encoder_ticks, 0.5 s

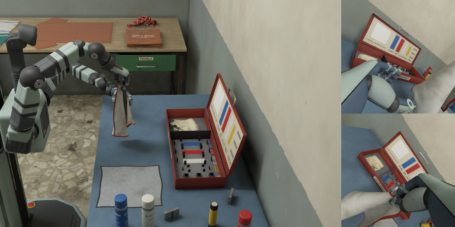R joints 166 4 45 73 55 -51 -25, 491 -58 331, 0 1 -100, 99 13 0, 0, tips 12 37 104, 19 42 105, 4 39 106, -10 38 102. L joints 112 77 63 125 -3 -6 -3, 481 129 154, 0 -100 -9, -100 0 -1, 57, tips 13 -4 104, 18 -74 105, 4 -74 105, -11 -75 102. Torso joints 555. Base. Camera 556 -1609 1132, 8 85 -52, 100 -8 3
3939,2090,2565,2880,2673,1468,1768,0,12,37,104,19,42,105,4,39,106,-10,38,102,3327,2927,2767,3467,2016,1975,2015,57,13,-4,104,18,-74,105,4,-74,105,-11,-75,102,555,0,0,2048

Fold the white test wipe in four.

3939,2090,2565,2880,2673,1468,1768,0,16,59,92,16,25,97,4,32,101,-11,39,102,3327,2927,2767,3467,2016,1975,2015,57,13,-4,104,18,-74,105,4,-74,105,-11,-75,102,555,0,0,2048
